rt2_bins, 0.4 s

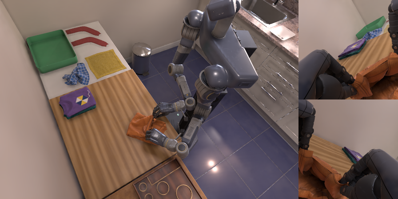R 281 165 889, 56 10 -82, 83 -4 56, 0, tips 15 39 125, 22 52 126, 4 51 125, -12 47 122, -27 49 110. L 328 282 889, 41 -40 -82, -71 42 -56, 0, tips 15 -38 126, 22 -51 126, 4 -49 125, -12 -47 122, -28 -49 109. Base. Camera 466 710 1945, -12 -54 -84, -99 7 10

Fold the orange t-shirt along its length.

0 118 132 115 129 124 127 255 128 128 128 128 128 128 128 128 128 128 128 128 128 128 128 119 132 115 125 124 130 255 128 128 128 128 128 128 128 128 128 128 128 128 128 128 128 128 128 128
